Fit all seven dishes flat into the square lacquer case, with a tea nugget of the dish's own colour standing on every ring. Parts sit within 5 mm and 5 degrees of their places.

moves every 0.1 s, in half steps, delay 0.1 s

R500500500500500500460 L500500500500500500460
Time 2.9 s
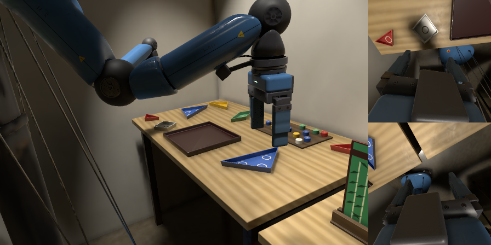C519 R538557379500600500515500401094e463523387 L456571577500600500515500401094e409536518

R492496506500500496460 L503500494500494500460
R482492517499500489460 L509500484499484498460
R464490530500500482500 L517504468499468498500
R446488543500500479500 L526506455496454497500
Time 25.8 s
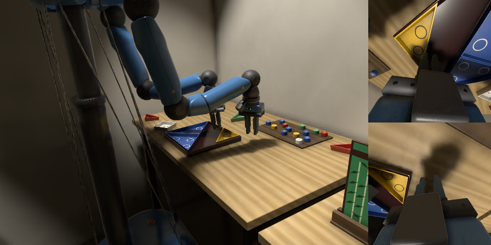C519 R562610514503600503584499446022e486566485 L527610536511599498404511524012e447563564

R502492628508500489500 L455494608500474500500
R504492631510500490500 L456494609500472500500
R505492633510498490500 L455496608500472500500
R503496634510498490500 L454498610501472502500
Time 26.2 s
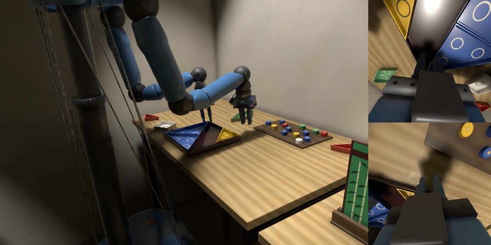C519 R563608542511599508584495446022e490564492 L517608560512599499401512504022e435567572

R502498632510500490500 L456500609501472502500
R503500634510500488500 L456502609502472499500
R505500633510498488500 L454502610502472499500
R504502631510498488500 L454504610501472502500
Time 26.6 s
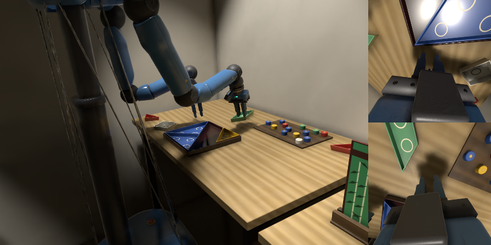C519 R564608572519597515584492446022e495560505 L507608584511599502402512483022e424568575

R503504630510500490500 L454506610501472502500
R505506611510500490500 L456508609502472499500
R504504588507500492500 L458510608502472499500
R502502555504500495500 L463508592501476502500
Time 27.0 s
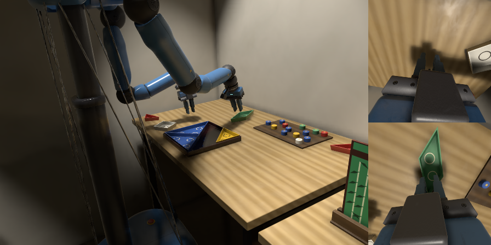C519 R564609598526594521583489446022e500551520 L497610608511599504408512462022e419568575

R502500529 L470506572501480502500
R501500511504500498500 L481504549503488501500
L492502527502494499500
L497500511
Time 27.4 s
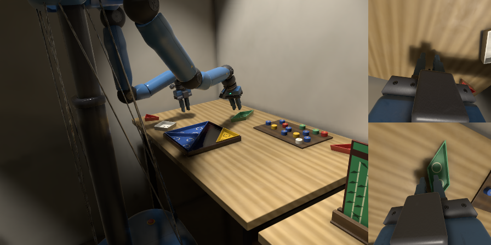C519 R564610604528593523583489446022e502547526 L492611622510599505413511451022e420568575

hold
hold
hold
R500518500
R500536500
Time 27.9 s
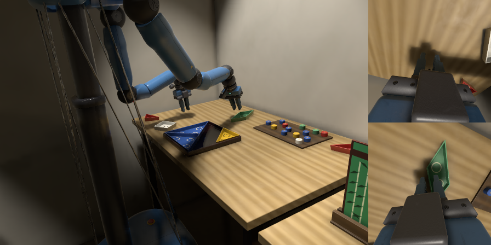C519 R564610604528593523583489446022e501547526 L491611622510599505414512451022e420568575

R500540500
R500534500
R500524500
R500514500500500500478
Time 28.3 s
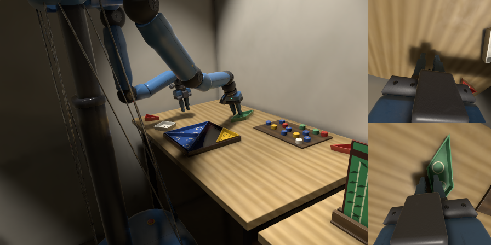C519 R564618604528593523583489446022e502546527 L491611622510599505414512451022e420568576

hold
R499500498
R499500498
hold
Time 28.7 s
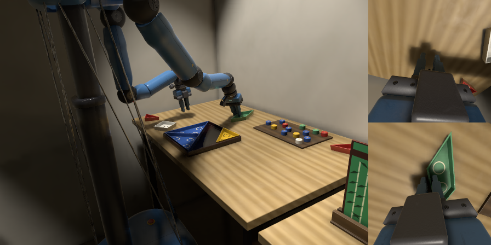C519 R564619604528593523583489446009e503545527 L491611622510599505414512451022e420568576

hold
R500496500
R500478500
R499456498500498500500
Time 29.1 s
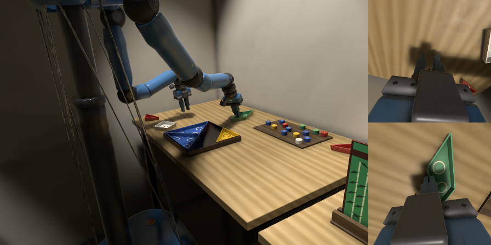C519 R564619604527593523583489446002e503545527 L491611622510599505414511451022e420568576

R493448490500494500500
R482452478500488500500
R459468454500474500500
R441482432500460500500
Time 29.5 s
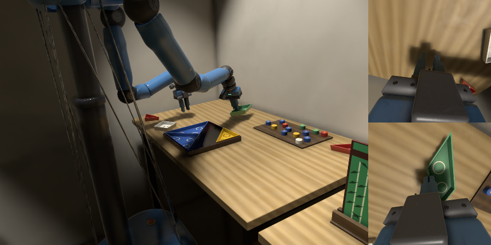C519 R561609600526593525587489452002e500550523 L491611623510599505414511451022e420568576

R424490413500452500500
R417492404499446498500
R413498401499442498500
R413502401498442501500
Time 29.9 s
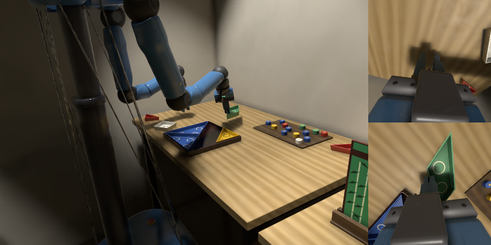C519 R545606581515593533599488488002e487563503 L491611622510599505414511451022e420568576

R412506399498444501500
R415508400500444500500
R425510415500452500500
R442510433498462501500
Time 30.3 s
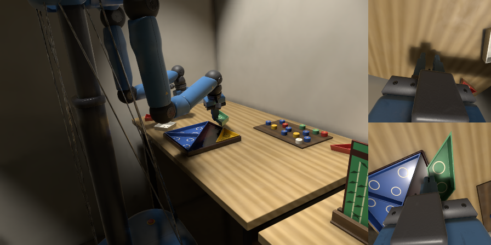C519 R526607559501593536595488529002e473568484 L491611622510599505414511451022e420568576

R463508456498474501500
R481504476500486500500
R493502490
hold
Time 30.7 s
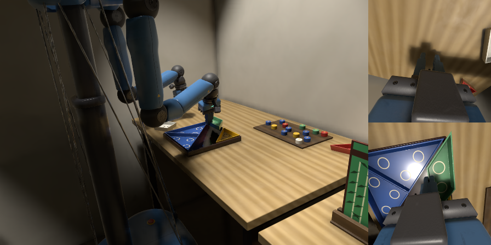C519 R519609551495593535589488544002e465568476 L491611622510599505414512451022e420568576

hold
R500498500500500500500
R500500500
R500510500
R500522500501500502500
R500526500
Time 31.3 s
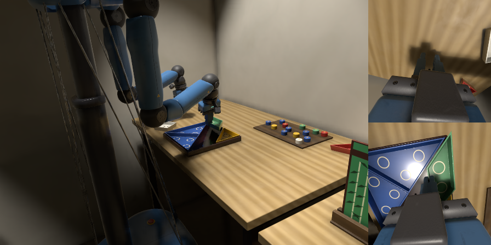C519 R519610551494593535589489544002e465568476 L491611622510599505414512451022e420568576

R500526500
R498524501
R497518499
R500510500
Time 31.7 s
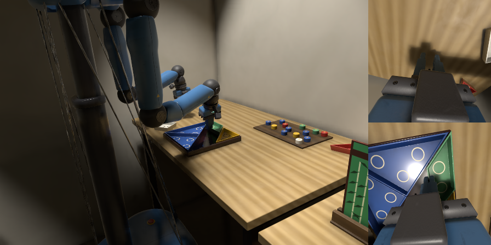C519 R519616551493593535589489544002e465568476 L491611622510599505414512451022e420568576

R500506500500500500510
hold
hold
hold
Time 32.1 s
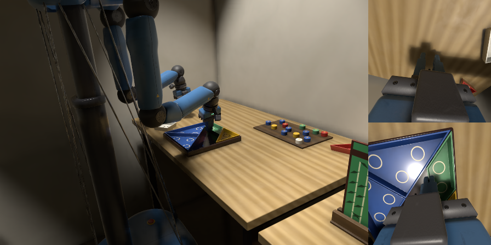C519 R519617551494593535589489544002e464568476 L491611622510599505414512451022e420568576

R500498500
R500480500
R502462499
R501460497497506499500
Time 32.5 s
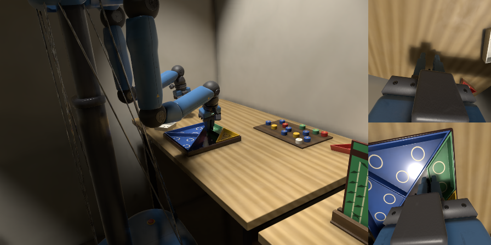C519 R519616551494593536589489544012e465568476 L491611622510599505414512451022e420568576

R501468493493514499510
R504482486488530499500
R508494480482544500500
R507502474479556502500
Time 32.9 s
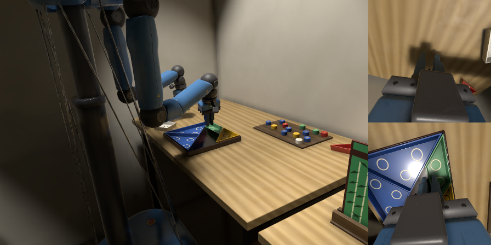C519 R520609549498595531594491533012e465568476 L491611622510599505414512451022e420568576

R507502471477562503500
R505504468475562509500
R504506469476562510500
R502506474481554510500
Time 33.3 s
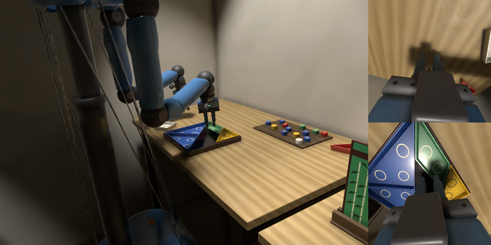C519 R521610543505599513599496490022e466568477 L491611622510599505414512451022e420568576

R501504481487542509500
R500502487490528507500
R501500493495514503500
R501500497498506501500
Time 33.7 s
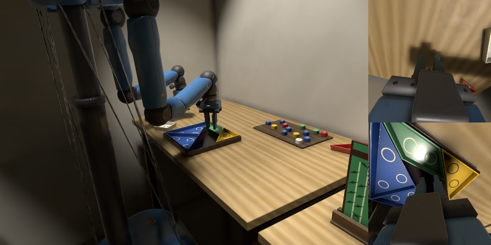C519 R521611538500600501591500459022e469568480 L491611622510599505414512451022e420568576

hold
hold
B499499500
B498496504
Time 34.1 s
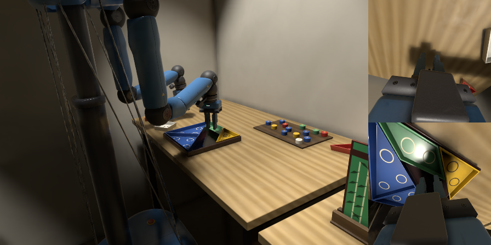C519 R522611538500600500590500456022e469568480 L491611622510599505414512451022e420568576

B496489512
B494481521
B491473528
B489467535
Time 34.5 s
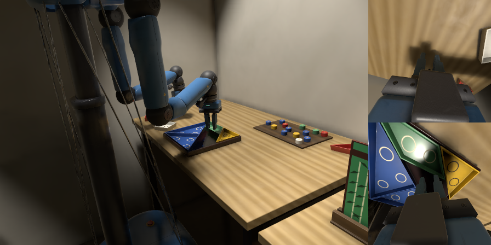C519 R521611537500600500591500460022e471568477 L488611621510599505416511448022e419568571

B488461541
B487457546
B486454550
B486452553
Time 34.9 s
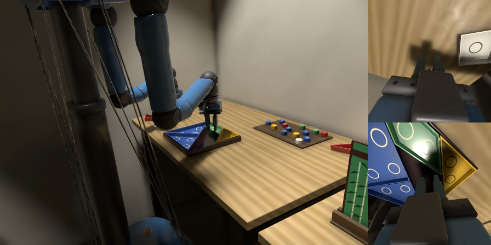C519 R521611531500600500596500471022e478568466 L478611610509599507423512438022e416568552

B485450554
B485450553
B486452552
B487455549
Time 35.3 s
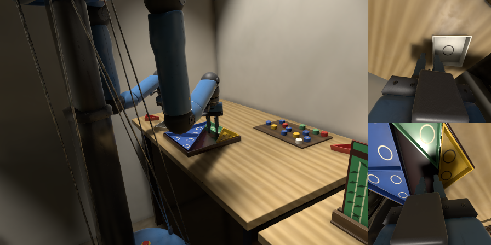C519 R522611524500600500599500487022e491568453 L467611595508599508434512426022e414568528

B487460544
B488465539
B491471532
B493477525
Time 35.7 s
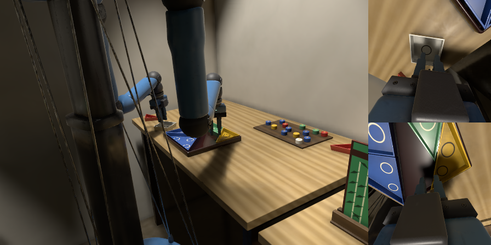C519 R524611519500600500600500501022e502568444 L460611581507599509445512418022e417568508

B495485517
B497492509
hold
hold
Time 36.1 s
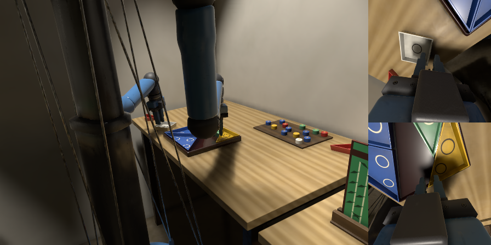C519 R525611517500600500600500507022e508568441 L457611575506599510449512415022e418568500

hold
hold
hold
R505500497
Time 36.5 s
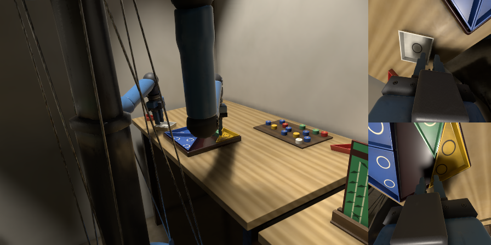C519 R525611517500600500600500506022e508568441 L457611576506599510449511415022e418568500

R517498493500504500500
R534498487501508502500
R560496477503512501500
R583494469504518503500
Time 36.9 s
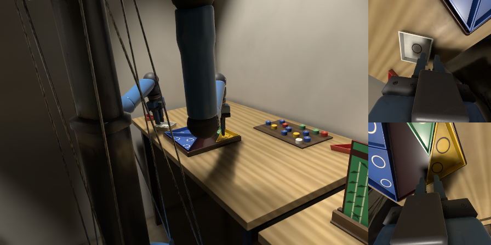C519 R529611515499600500600501503022e508568440 L457611575506599510449512415022e418568500

R600492463504522503500
R612492459505524502500
R615494457504524500500
R615494457504524500500
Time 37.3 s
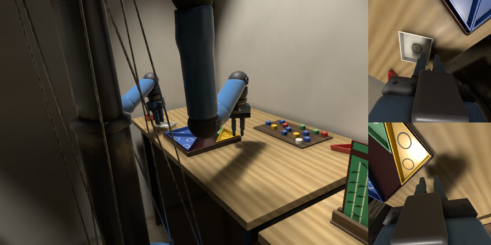C519 R550609508497600504599503488022e509568440 L457611575506599510449512415022e418568500

R613494458504524500500
R616496459504524500500
R618498458504524500500
R615498457504524500500
